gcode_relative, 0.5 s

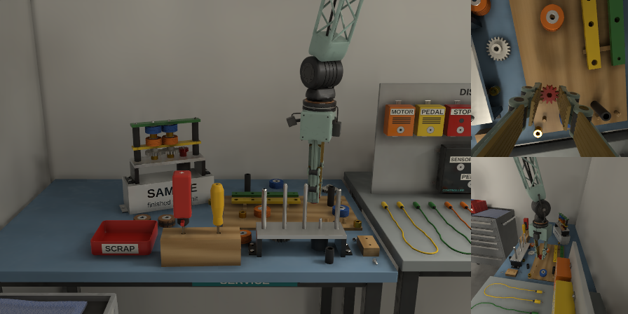R 805 2 65, 2 0 -100, 69 -72 1, 32. Camera -236 840 563, 84 -47 -29, -49 -87 0

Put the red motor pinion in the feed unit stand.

G91 G1 X-89.0 Y57.1 Z39.1 A-0.3 B-0.2 C10.7 S23.0
